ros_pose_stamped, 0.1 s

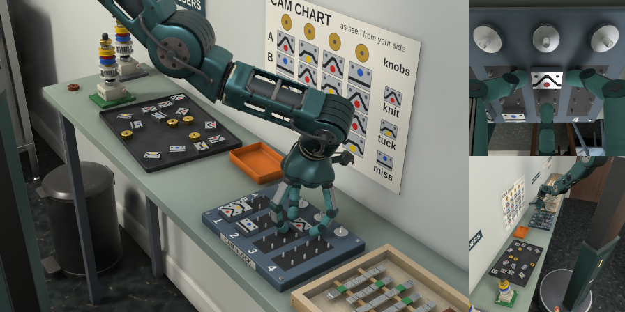R 501 -33 43, -15 -12 -98, 15 -98 10, 50, tips 0 -35 152, 30 17 153, -25 15 151. Base. Camera 462 -976 729, -7 86 -50, 100 7 -1
pose: {position: {x: 0.5012, y: -0.0334, z: 0.0430}, orientation: {x: 0.993, y: 0.072, z: -0.080, w: 0.056}}
gripper: {position: 0.0496}
thumb: {thumb_x: 0.0000, thumb_y: -0.0352, thumb_z: 0.1522}
index: {index_x: 0.0302, index_y: 0.0174, index_z: 0.1525}
middle: {middle_x: -0.0254, middle_y: 0.0146, middle_z: 0.1509}
base: {forward: 0.0000, left: 0.0000, turn_left: 0.000}

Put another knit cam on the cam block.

gripper: {position: 0.0530}
thumb: {thumb_x: 0.0000, thumb_y: -0.0356, thumb_z: 0.1522}
index: {index_x: 0.0305, index_y: 0.0177, index_z: 0.1524}
middle: {middle_x: -0.0295, middle_y: 0.0174, middle_z: 0.1520}
base: {forward: -0.0003, left: 0.0000, turn_left: 0.000}
